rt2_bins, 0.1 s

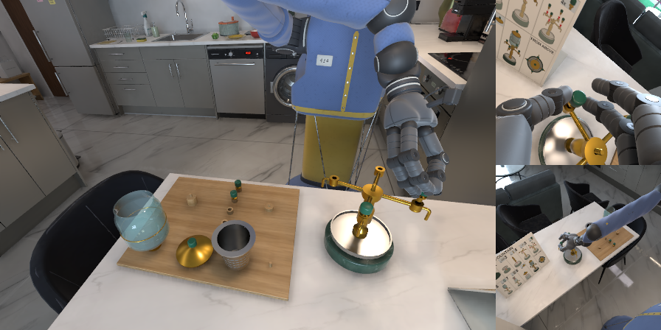R 815 250 1022, 67 34 -66, 66 -69 31, 18, tips 0 -19 177, 15 27 178, -15 16 180. Base. Camera 1258 102 1343, -72 -36 -59, -40 92 -7

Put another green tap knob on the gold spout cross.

0 128 128 127 128 128 128 250 128 128 128 128 128 128 128 128 128 128 128 128
